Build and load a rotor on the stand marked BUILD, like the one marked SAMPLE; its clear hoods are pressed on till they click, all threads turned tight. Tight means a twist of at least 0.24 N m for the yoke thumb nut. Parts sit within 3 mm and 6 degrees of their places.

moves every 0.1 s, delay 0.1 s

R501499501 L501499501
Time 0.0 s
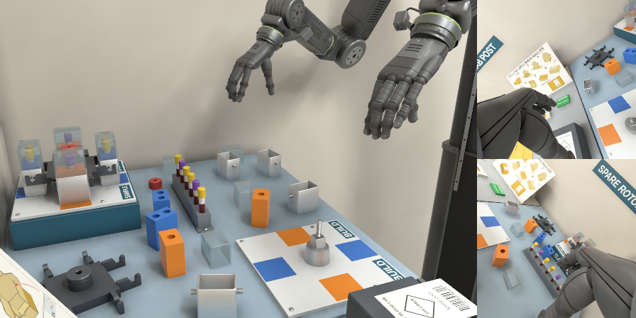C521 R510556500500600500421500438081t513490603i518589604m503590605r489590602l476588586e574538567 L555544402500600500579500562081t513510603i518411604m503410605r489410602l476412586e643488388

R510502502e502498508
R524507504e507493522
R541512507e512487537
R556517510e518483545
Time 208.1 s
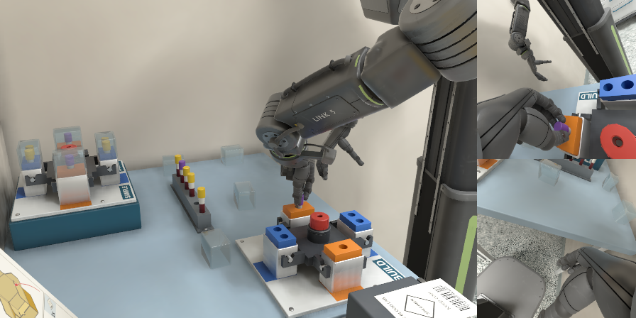C521 R568612522538590478408539500081t513490603i518589604m503590605r489590602l476588586e635529556 L529591439497600505459504409011t513473605i521450605m505449606r492464547l482465543e557508370

L492477506t500502500i500497500m500498500
L478475515499500500500t500506500i500494500m500495500r500501501l500500501
L463480526t500510499i500489500m500491499l501502502e471507515
L450488534t500508499i500492500r500500504l500501504
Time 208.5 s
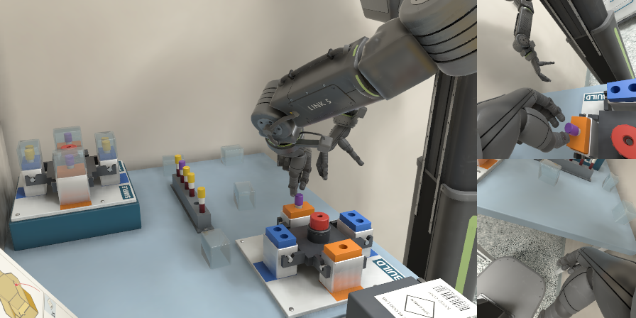C521 R568612522538590478408539500081t513490603i518589604m503590605r489590602l476588586e635529556 L525585442497600505458503409020t513477605i521445605m505445606r492465547l482465543e554507372

L443494538499500499500r500501503l500501503
L441498539498500499500t500501500r500501506
L441499539l501500504
L442499539498499500500i499500500
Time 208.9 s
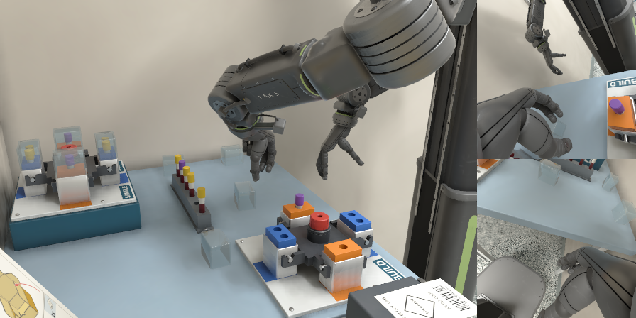C521 R568612522538590478408539500081t513490603i518589604m503590605r489590602l476588586e635529556 L506583454499600503458502409032t512483604i521439605m505438605r492466553l482467546e539514384

L443499539r500500502
L444500538498500500500l500500501
L445502537e462503557
L453506532499500500500e468501555
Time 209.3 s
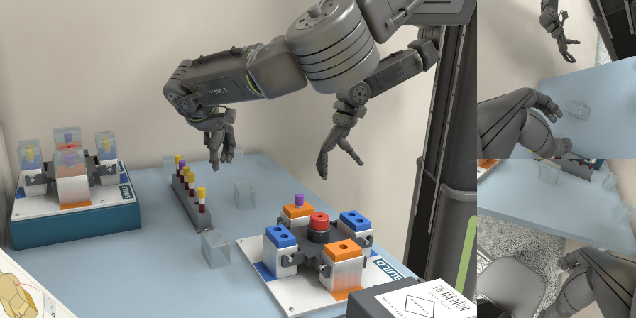C521 R568612522538590478408539500081t513490603i518589604m503590605r489590602l476588586e635529556 L487583466500600501459501409032t513483604i520439605m505438605r492466555l482467550e525517402

L464511525
L479512515
L490511507
L497507502499500501500
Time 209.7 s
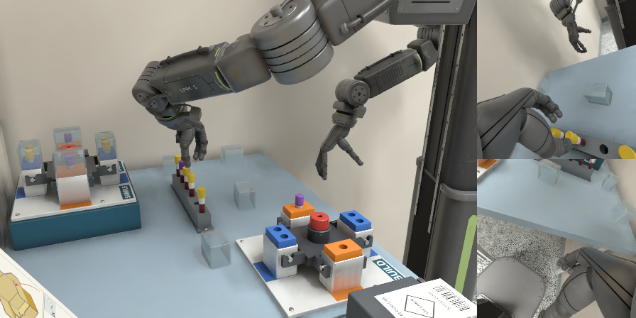C521 R568612522538590478408539500081t513490603i518589604m503590605r489590602l476588586e635529556 L475586474501600501459501409032t513483604i520439605m505438605r492466555l482467550e519518415

hold
hold
hold
L501500500
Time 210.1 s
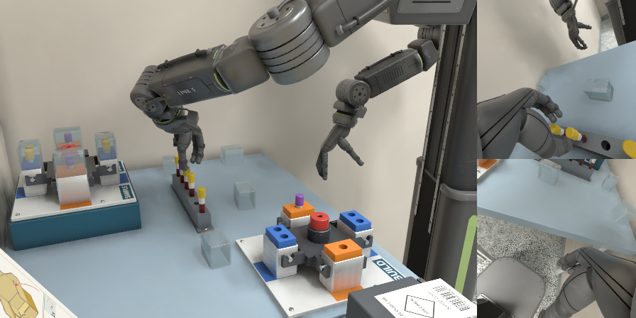C521 R568612522538590478408539500081t513490603i518589604m503590605r489590602l476588586e635529556 L474588475500600500459500409032t513483604i520439605m505438605r492466555l482467550e519518416

hold
hold
hold
L502500499
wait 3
